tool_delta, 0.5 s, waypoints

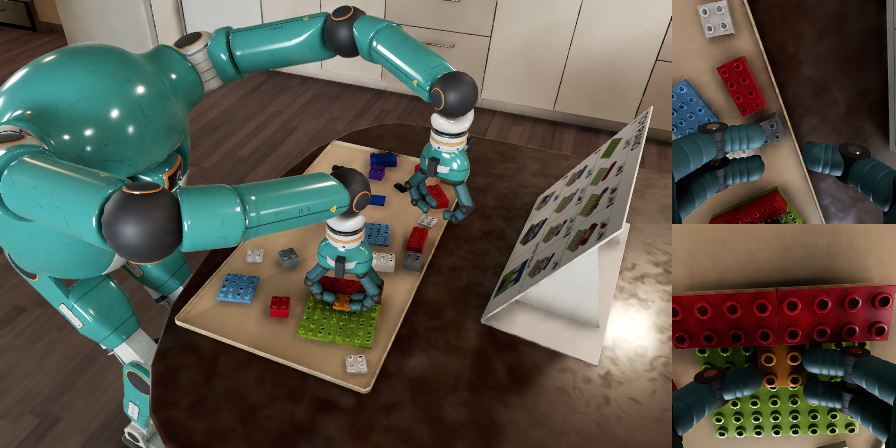R 12 699 669, -1 100 -1, 98 1 -21, 25, tips 0 -23 130, 12 20 131, -12 20 131. L 185 605 802, 0 100 0, 70 0 -71, 23, tips 0 21 129, 12 -20 131, -12 -20 130. Base. Camera 722, 0 62 79, 100 0 0

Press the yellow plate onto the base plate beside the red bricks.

R502500505500500500485t500503499i500498499m500498499 L500500500500500500501t500500500i500500500m500500500 B500500500
